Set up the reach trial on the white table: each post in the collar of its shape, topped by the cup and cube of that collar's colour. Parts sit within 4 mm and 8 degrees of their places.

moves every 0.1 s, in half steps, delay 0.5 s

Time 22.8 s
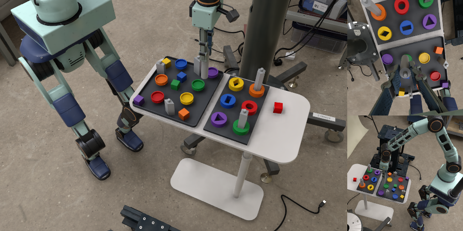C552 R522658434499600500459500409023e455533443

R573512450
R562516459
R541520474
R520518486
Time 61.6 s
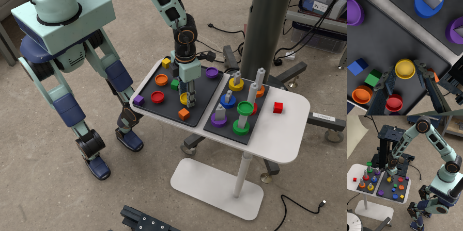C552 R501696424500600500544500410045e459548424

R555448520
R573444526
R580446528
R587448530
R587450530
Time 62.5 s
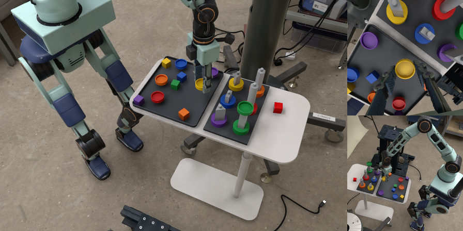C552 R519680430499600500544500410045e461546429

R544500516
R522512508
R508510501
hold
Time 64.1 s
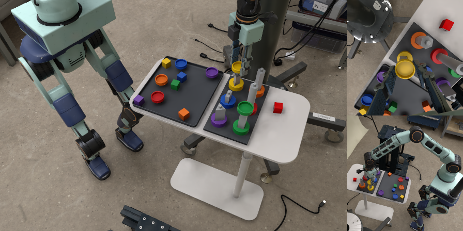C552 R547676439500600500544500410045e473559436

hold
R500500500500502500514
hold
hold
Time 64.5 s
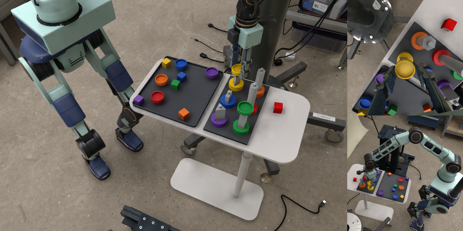C552 R547678439500600500544500410045e474560436

hold
R500494500
R500482500
R497464500
R492452499e481472492
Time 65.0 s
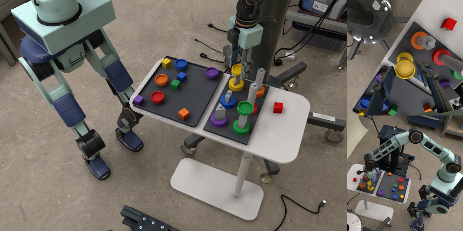C552 R547678439500600500543500410059e474560436

R472452494
R441468489
R418486485501500502503
R405502482
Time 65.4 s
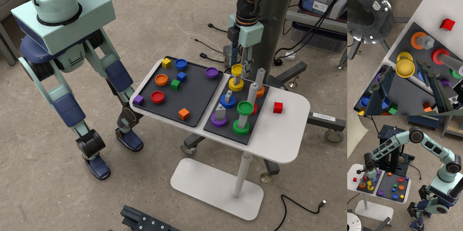C552 R546675439500600500543500410059e472557436

R402514482
R400520482
R402522482
R402524482
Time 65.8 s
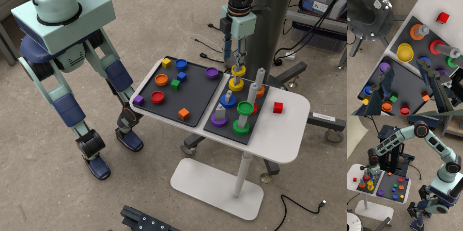C552 R535667437500600500543500410060e463546433

R402526482
R402528482
R404532481498498501500
R405534482
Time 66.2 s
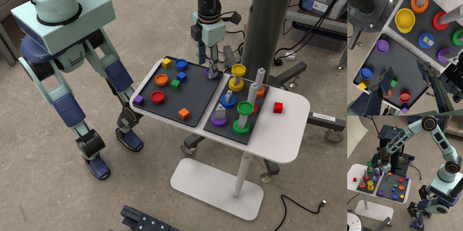C552 R514671433500600500543500410062e453537431

R413536486
R427538487
R450534489
R472528494
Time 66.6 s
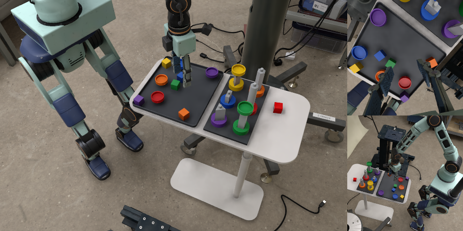C552 R495676430500600501543500410062e447533430

R487518497
hold
hold
hold
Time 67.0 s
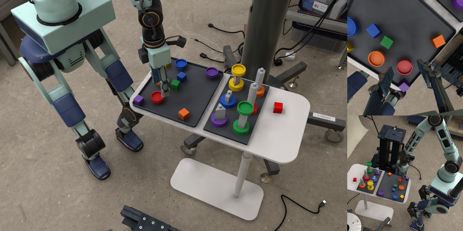C552 R477685427500600500544500410062e445533428

R501506502
R501514502
R500524500
R500530500
R501526502
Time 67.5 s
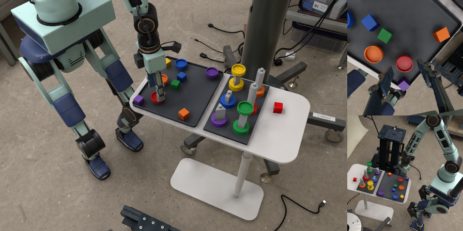C552 R475687426500600500544500410062e447534428

R498520501
R500514500
R499510498500500500460
R500504500500500500460
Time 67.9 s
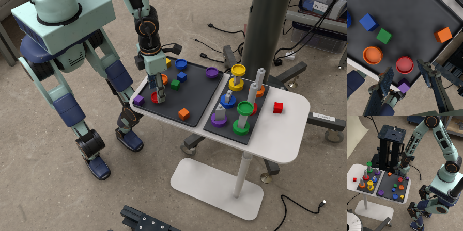C552 R475691427500600500544500410062e451537428

R500502500500500500460
R500502500500500500460
R500502500500500500490
R500502500500500500490
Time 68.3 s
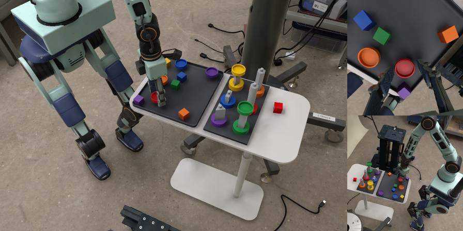C552 R475695427500600500544500410062e454540428

R500502500500500500490
hold
hold
hold
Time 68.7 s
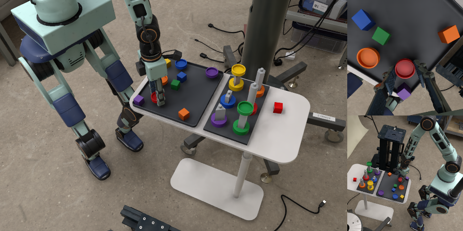C552 R475695427500600500544501410045e454540428

R507490499
R516478497
R538462492
R561452489
R577446486
R587446483
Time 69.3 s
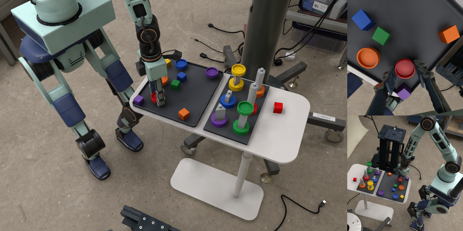C552 R476695427500600500543501410045e454539428

R590450483
R590452483
R593452484
R594452482
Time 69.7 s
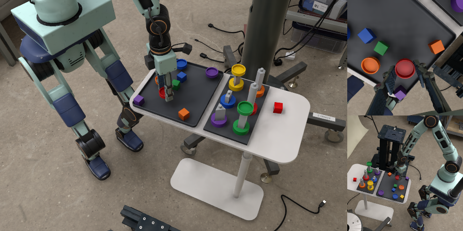C552 R487685424499600500544500410045e448536426

R591454482
R591454482
R593456484
R594456482
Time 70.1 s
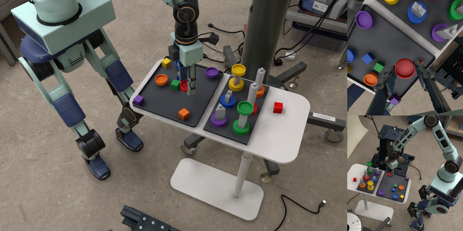C552 R507674420499600500544501410045e449538424

R596458481
R593462481
R585472484
R574482486
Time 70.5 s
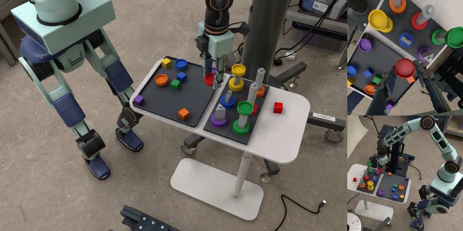C552 R525665417499600500544501410045e454542424

R551496489
R526506494
R510508497
hold
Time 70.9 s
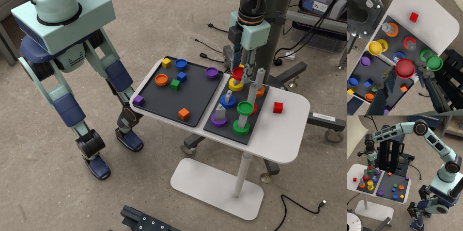C552 R545657413499600500543501410045e464553425

hold
hold
R502506499
R502516499
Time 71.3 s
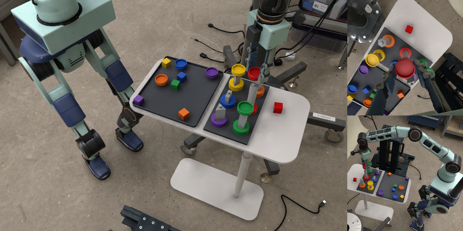C552 R554656411499600500543500410045e471563428

R502522499
R500522500
R500520500
R500520500
R502516499
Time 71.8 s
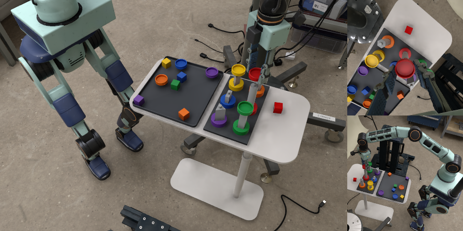C552 R554657411499600500543500410045e472564427

R500510500
R500504500
hold
hold
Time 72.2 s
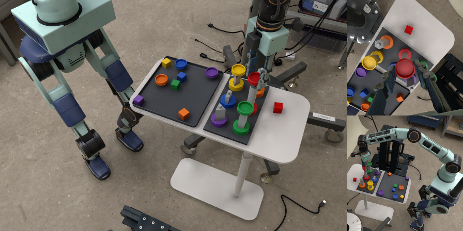C552 R554662411499600500543500410045e473566427

R500502500500500500514
hold
hold
hold
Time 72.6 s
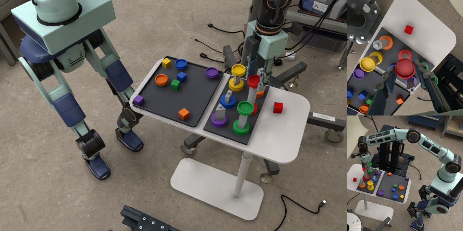C552 R554664411499600500543500410045e473567427

R500496500
R500486500
R498472501
R494458502
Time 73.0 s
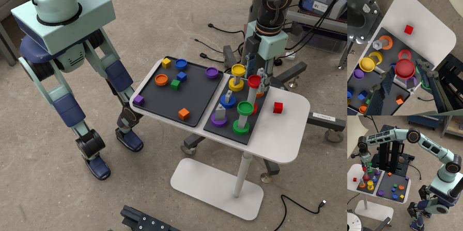C552 R554664410499600500543500410059e473567427

R484452508e479464494
R458468521e461442490
R433492532500504500503
R414510540501508502500
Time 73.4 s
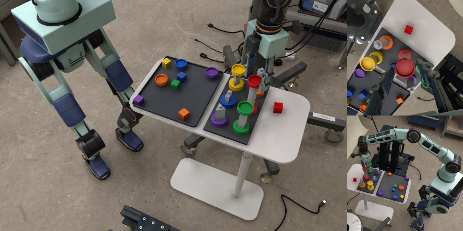C552 R554661411500600500543500410059e472565427

R408522542501512502500
R408530542501514502500
R407532545501514502500
R406536546501514502500
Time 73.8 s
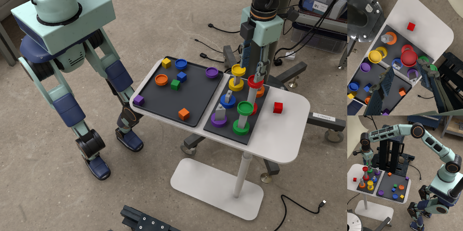C552 R546655415500600499543499410062e465553426

R409538544501514502500
R409540544501516502500
R410540545501516502500
R411540542501514502500
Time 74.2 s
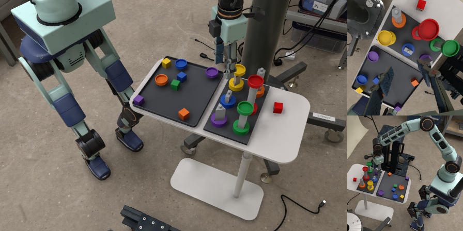C552 R526660424500600500534500406062e454539429

R412544541501514502500
R412546541501514502500
R416548540500512503500
R425548535500508503500
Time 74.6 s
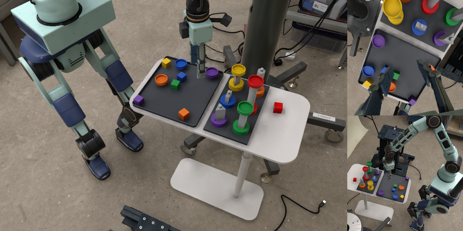C552 R506669434500600500522500403062e449532434

R442544530501506502500
R463536518
R481526508
hold
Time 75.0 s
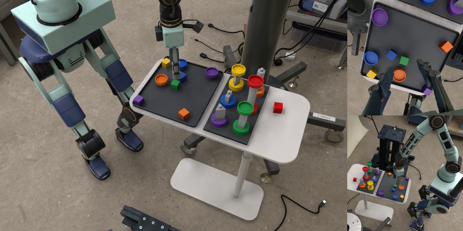C552 R487679443500600500513500401062e449530440

R498504501
hold
hold
R501506502
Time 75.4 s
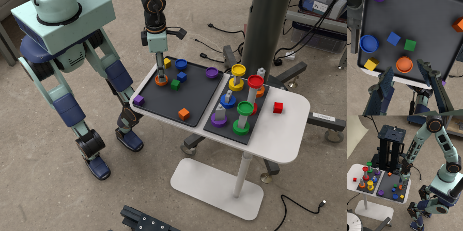C552 R479686447500600501510501400062e453531444

R500514503
R498524501
R498528501
R500526500
R500520500
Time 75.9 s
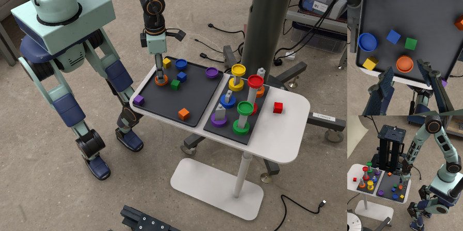C552 R478687448499600501510501400062e455533445

R500514500
R500508500499500498460
R500506500499500498460
R500504500500500500460
